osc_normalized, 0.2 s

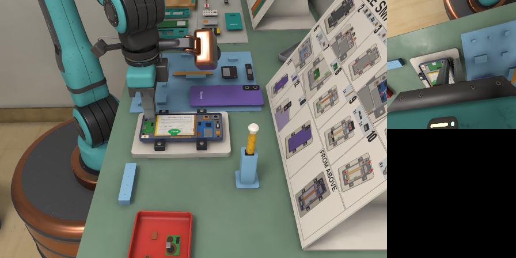R 361 -188 898, -1 2 -100, -35 94 2, 13. Camera 679 -702 1364, -30 69 -66, 93 37 -3

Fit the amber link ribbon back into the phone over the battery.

[-0.002, 0.008, 0.063, 0.000, 0.000, 0.000, 0.77]
